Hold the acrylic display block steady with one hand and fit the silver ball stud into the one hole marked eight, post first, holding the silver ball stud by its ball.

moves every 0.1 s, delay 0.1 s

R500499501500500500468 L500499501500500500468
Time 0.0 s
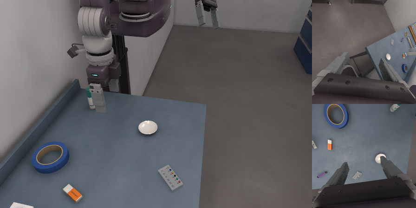C539 R465605384501600499520500598094e471488421 L556590495514574434427462443094e529482546

R501499501500501500500 L500500501
R501500500500503499500
R503502500500507498500 L500501500499502500500
R505503499500512497500 L500501498499503499500
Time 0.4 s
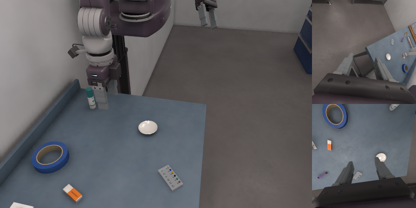C539 R466605384502600500523500597062e471488420 L556590495514573434427462443062e529482546

R507505497500517495500 L500502497499503499500
R509507496499522494500 L500503497499504499500
R511509496499526493500 L500504496499505498500
R512509495499529492500 L500505495499506498500
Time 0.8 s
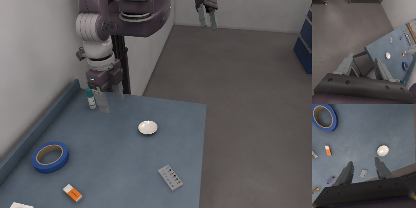C539 R469608382508600498549497587062e470490418 L556591493511572432423463448062e531483545

R512509494500530492500 L499506494498507498500
R512509494500531492500 L500506492498508497500
R513509493499531491500 L500507491498508497500
R512509493499530491500 L499508491498509497500
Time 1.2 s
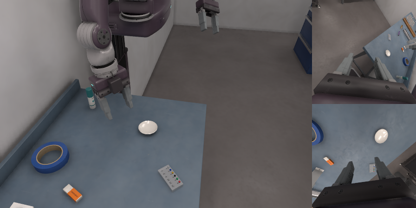C539 R474612379518598492581490558062e469493416 L556594489507571429417465457062e534487543

R512509493499530491500 L499509490497511497500
R512509493499531491500 L498510489497512496500
R511508492499531492500 L498511488497512496500
R511508492499531492500 L497511487497512496500
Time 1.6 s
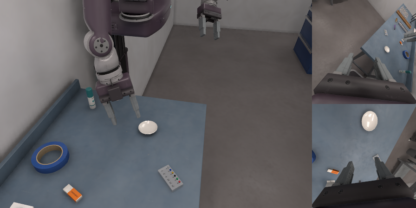C539 R479617376524595482596479517062e469498415 L555598484499568427409468472062e539492539

R511509492500531491500 L497512487496513496500
R511509492500530491500 L496513486496513496500
R510508493500530490500 L495513486497513496500
R511508494501530489500 L493513486497513495500
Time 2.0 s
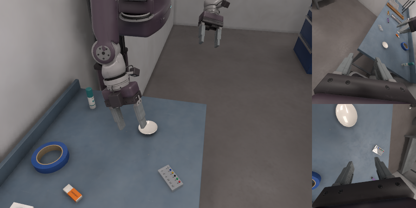C539 R484621372525593472590467473062e472503416 L554604478488565425404473492062e544500534

R511509494502529487500 L493514487497513495500
R511509494504528486500 L493514486497512496500
R511509494505527485500 L492515485496512496500
R512509493505526483500 L491515485496513496500
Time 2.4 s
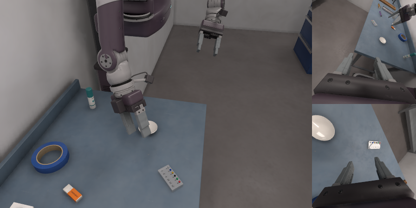C539 R489625370529589465563455437062e474508416 L551610471478563425403479511062e547507529

R512509494505525482500 L490516485497513496500
R512508494506525481500 L490516485497512495500
R512508495506525481500 L489516485497512495500
R511508495506524481500e499516489 L489516486497512496500
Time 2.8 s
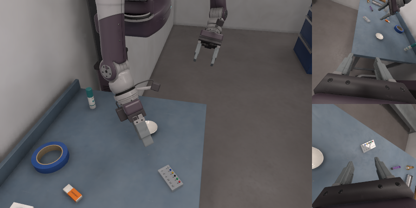C539 R494630366537584460522450416062e473514412 L547618464468561428406486531062e549516523

R511508494506524481500e500515488 L489515486497512496500
R511508493506525481500 L490514487497511496500
R512508494506525481500 L490513488497509497500
R511508494505525481500 L491512490498508497500
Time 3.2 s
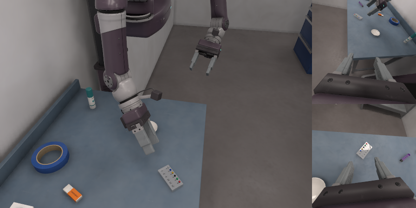C539 R499634363543577453477459412062e474521408 L542624457458560432412493547062e549525517

R510508494505525481500 L492511491498508497500
R510508493506525481500 L493509492498507497500
R510508494506523482500 L494508493498506498500
R509507494505522484500 L494507494499505498500
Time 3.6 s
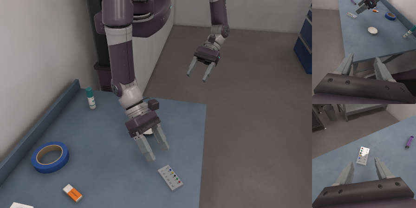C539 R503638360544570443437479425062e476528405 L539629453453560435418497557062e548531513

R507506496504519486500 L495506496499504499500
R505504497503515489500 L497504497499503499500
R504503498502510492500 L497502498499502499500
R502501499501507495500 L498501499
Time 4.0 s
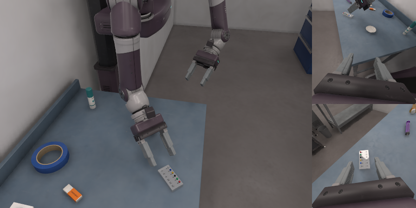C539 R506641358541565436418496443062e481534404 L538632451450560437421499562062e547535511

R501500501501504497500
R500499501
hold
hold
hold
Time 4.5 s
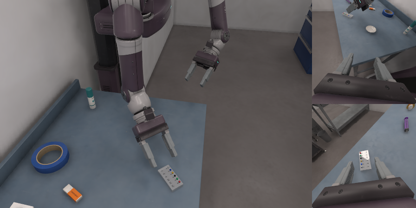C539 R507641357541564435415500447062e482535404 L537632451450560437421500562062e547535511

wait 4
R499498502 L499499502
L499498502
R499498502
hold
hold
hold
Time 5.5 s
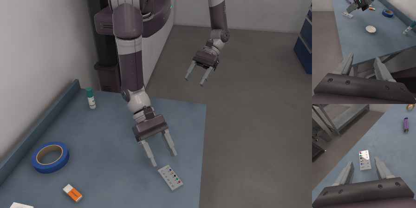C539 R506641358541564435415500447062e482535404 L537632451450560437421500562062e547535511

R500501501
R500504500
R501510499
R501514498
R501516499500501500500
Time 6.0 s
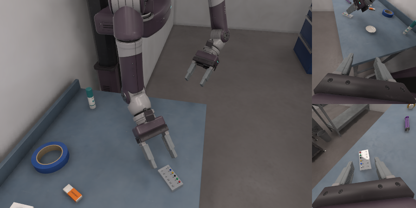C539 R507643357541564435415500447062e482537404 L537632451450560437421500562062e547535511

R501515499 L499499501500501500500
R500511499
R500506500
hold
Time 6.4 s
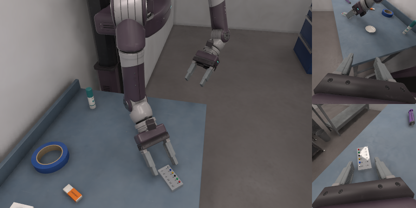C539 R508650356540564435415500447062e483544403 L537632451450560438422500562062e547535511

hold
R499499501
hold
R499499501500500500460
R500499501500500500460
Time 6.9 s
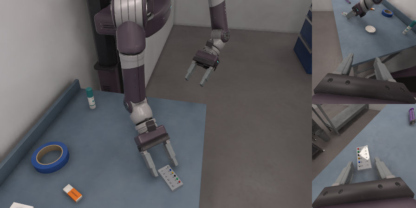C539 R508651356540564435415500448061e483545403 L537632451450560438422500562062e547535511

R500498501500500500460
R499499501500500500490
R499499501499500500490
R499499501499500500490
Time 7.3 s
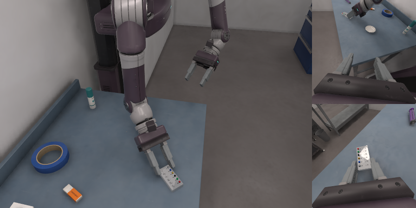C539 R508651356540564435415500448039e483545403 L537632451450560438422500562062e547535511

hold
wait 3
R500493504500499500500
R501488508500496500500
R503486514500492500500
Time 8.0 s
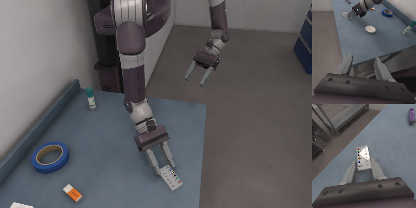C539 R508650356540564435415500447039e483544403 L537632451450560438422500562062e547535511

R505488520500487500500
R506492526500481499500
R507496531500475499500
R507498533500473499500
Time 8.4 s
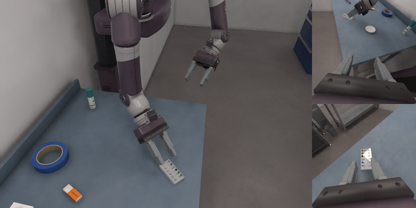C539 R510646364551565443426499433040e479539404 L537632451450560438422500562062e547535511

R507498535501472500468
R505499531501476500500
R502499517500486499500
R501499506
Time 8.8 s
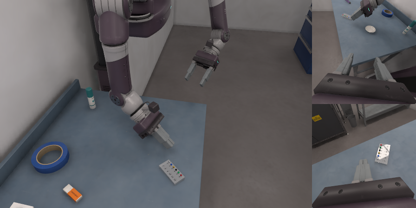C539 R512645377568565466455499411000e473539404 L537632451450560438422500562062e547535511

hold
R499499501500500500540
R499499500500502500540
R498499498500503500540
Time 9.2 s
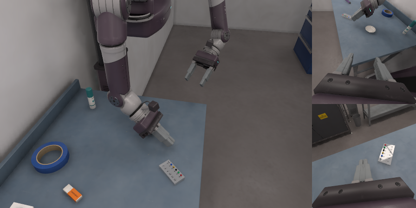C539 R513645378570564469459500409016e472539403 L537632451450560438422500562062e547535511

R498499495500505500522
R497499492500508500500
R497499489500512500500
R496499486500514500500
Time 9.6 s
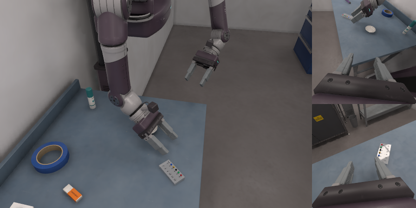C539 R512645375567564463452500412062e472539404 L537632451450560438422500562062e547535511

R495498483499516500500
R494499482499518500500
R495500483500517500500
R496502485500514500500
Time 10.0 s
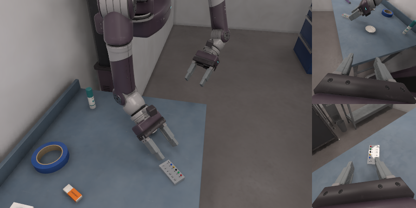C539 R510645368557564449433500425062e476539404 L537632451450560438422500562062e547535511

R500507489500509500500
R503512492500505500500
R503511494e506514508 Le500500498
R502507497
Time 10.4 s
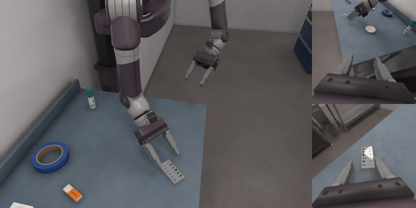C539 R510649363550564442424501436062e480543404 L537632451450560438422500562062e547535511

R500502500
hold
hold
R500499501500500500460
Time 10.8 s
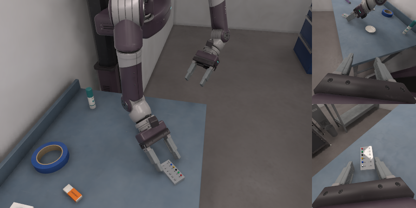C539 R511651362549564441423500436062e481545406 L537632451450560438422500562062e547535510

R500499501500500500460
R500499502500500500460
R499499502500500500490
R499499501500500500490
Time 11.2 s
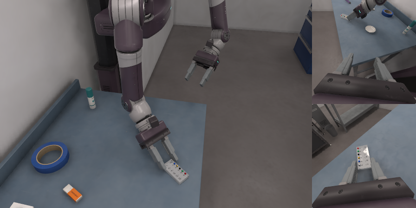C539 R511651362549564441423500436040e481545406 L537632451450560438422500562062e547535510

R499499501500500500490
hold
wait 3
R500494503499499500500
R501489507499497500500
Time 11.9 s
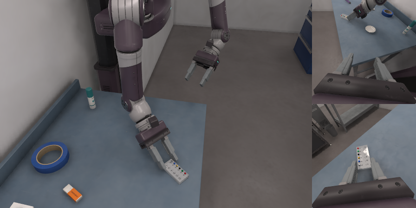C539 R511651362549564441423501436040e481545406 L537632451450560438422500562062e547535510

R502486512500493500500
R503487518500488500500
R504491523500482500500
R505496527500478499500
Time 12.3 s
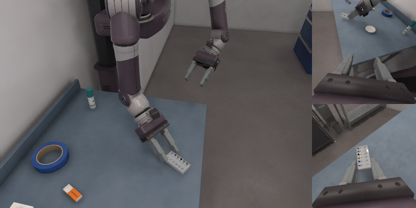C539 R512646367556565448432500427040e479540407 L537632451450560438422500562062e547535510

R505498530500475499500
R505498532500474499500
R504498533500473500500
R504498534500473500500
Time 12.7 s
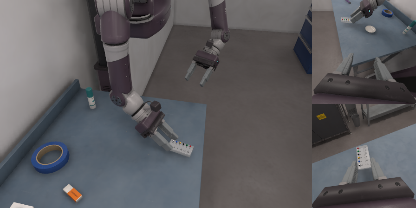C539 R514645380571564471462500408040e474539406 L537632451450560438422500562062e547535510

R504498533500474500500
R503499533501474499500
R502500533501473499500
R502500532500473500500
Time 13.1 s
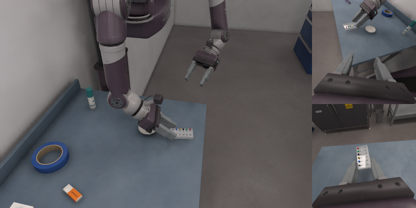C539 R516645393577564499499500400040e472539405 L537632451450560438422500562062e547535510

R502500532500474500500
R501500532501474500500
R501501532501474500500
R500501532500473500500 L499500501
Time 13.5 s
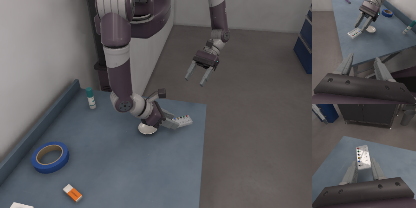C539 R517646406571564528536500407040e474540403 L537632451450560438422500562062e547535510

R500501531500474500500 L496502497
R500501530500475500500 L493506493
R499501525500478500500 L488511486
R499502520500482500500 L483515480
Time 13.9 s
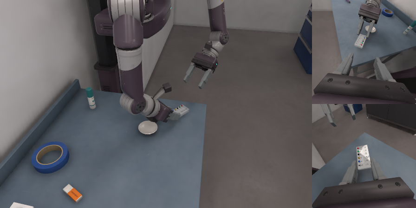C539 R517646419557564551567500426040e482541402 L535634448450560438422499563062e546537509

R499505515501489500500 L480518478
R499508512501494500500 L481518479
R500509509500497500500 L485513484
R500507507 L490507489
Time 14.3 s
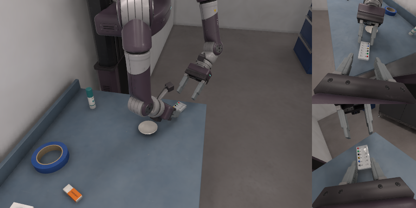C539 R517649424549564560577500437040e487544402 L528642439450560438422499563062e540545504

R500504505 L495503496
hold
hold
hold
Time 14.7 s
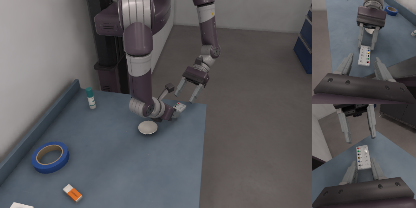C539 R517651425548564560578500437040e487545402 L526644437450560438422500563062e538548502

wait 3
R500500501500499500517
L499500501
hold
hold
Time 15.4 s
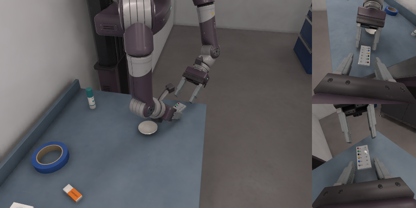C539 R518651425547564560578501438057e488546402 L526644437450560438422500562062e538548502

L499500501
L499501500
R499496501 L498503500
R499491501 L498504500
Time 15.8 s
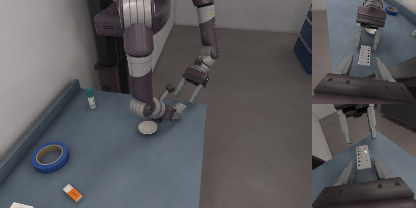C539 R518651425548564560578501438057e488546402 L526644437450560438422500563062e538549502

R499485501499501499500 L498504500
R499480501500503499500 L497505500
R499482502501507499500 L497506501
R498490503501513499500 L497506501
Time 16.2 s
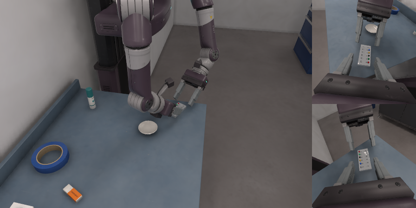C539 R517645425550564558576500435057e487540402 L525647436450560438422499563062e538551502

R497496503501518498500 L497505500
R496499502501521497500 L497505500
R496499502502522497500 L497504500
R497498502501521498500 L498503500
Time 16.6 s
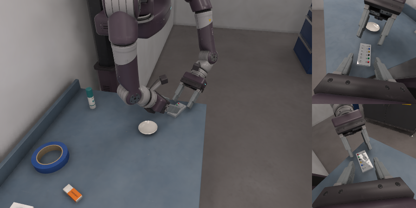C539 R516644426566561544556499417057e478539404 L524650436450560438422500563062e537554501

R497498502501519498500 L498502501
R497499502501516499500 L499501501500499500500
R497499501501511499500
R498499501500507499500
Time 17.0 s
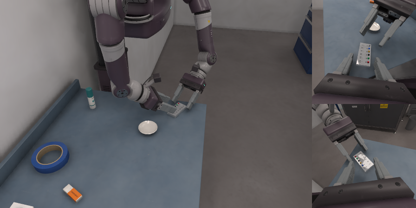C539 R515643426576559526533500406057e469540407 L524651436450560438421500562062e536555501

R499499501500504499500
R500499501
hold
hold
hold
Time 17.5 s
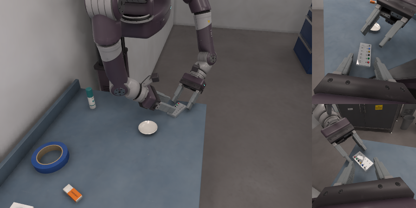C539 R514643426578558523528500404057e467541408 L524651436450560437421500562062e536555501

R500499501500500500460 L499500501499500500460
R500499501500500500460 L499500501499500500460
R500499501500500500466 L500499501500500500460
L500499501500500500490
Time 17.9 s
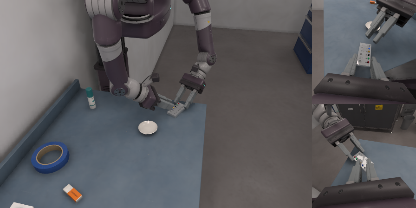C539 R514643426578558523528500404014e467540408 L524651436450560437421500562039e536556501

L500499501500500500490
L499499502500500500490
hold
L500499501
hold
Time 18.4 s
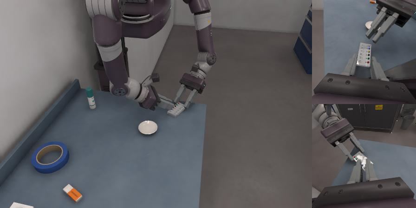C539 R514643426578558523528500404014e467540408 L523651436450560437421500562040e536555501

hold
hold
R500501502 L499500501
R500503503
R501506503
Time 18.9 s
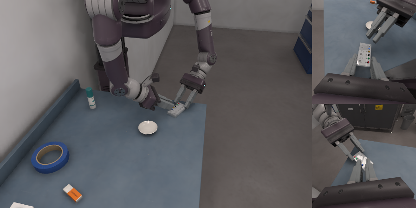C539 R514644426578558523528500404014e467541408 L524651436450560437421500562040e536555501

R502508503
R502507503
R501505503
R501504502
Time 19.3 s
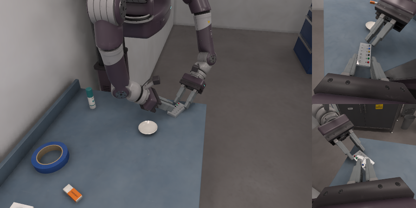C539 R515647427578558523528500404014e468544408 L524651436450560437421500562040e536556501

R500504501
hold
hold
R500499501
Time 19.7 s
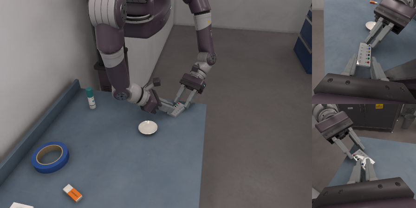C539 R515648427578558523528500404014e468546408 L524651436450560437421500562040e536556501

hold
hold
hold
R500499500
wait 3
R500499501500500500486
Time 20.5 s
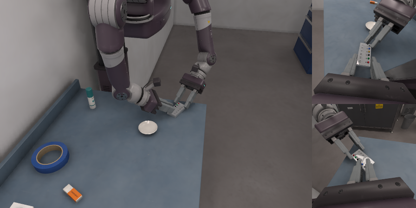C539 R516648427578558523528500404014e468546408 L524651436450560437421500562040e536556501

hold
hold
L500500501
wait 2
R500497501
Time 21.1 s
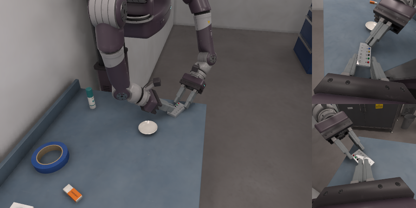C539 R516648427578558523528500404004e468546408 L524651436450560437422500562040e536556501

R500496501
R500495501
R500494501
R500493501
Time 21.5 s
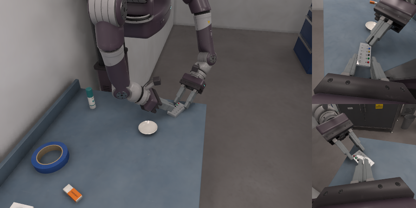C539 R516647427578559523528500404004e468545408 L524651436450560437422500562040e536556501

R500494501
R503495501
R506497500
R509499500
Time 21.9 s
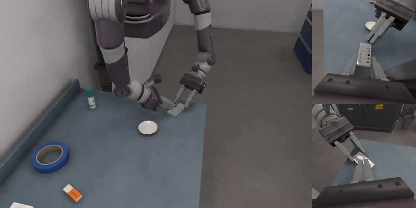C539 R516645427578559523528500404004e469542408 L524651436450560437421500562040e536556501

R510500500
R509500500
R507499500
R504499500
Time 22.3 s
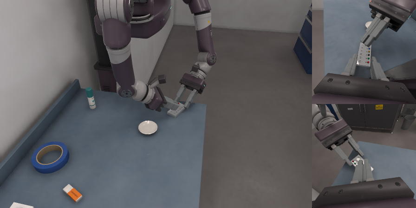C539 R520645427578559523528500404004e473542408 L524651436450560437421500562040e536556501

hold
hold
hold
hold
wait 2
